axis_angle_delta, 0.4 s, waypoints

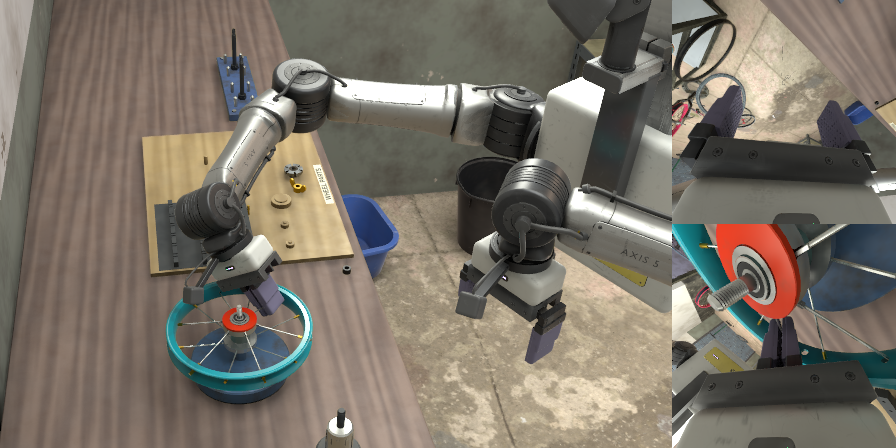R 562 -243 935, -27 52 -81, 31 -75 -59, 2. L 499 136 1140, 0 0 -100, 0 -100 0, 94. Base. Camera 1157 561 1830, -54 -60 -60, -77 64 5

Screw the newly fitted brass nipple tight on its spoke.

right position: -0.1 0.3 -0.1; rotation: -0.95 -0.21 -0.22 35.5; gripper: 0.9
left position: 0.0 0.0 0.1
base: 0.0 0.0 0.0
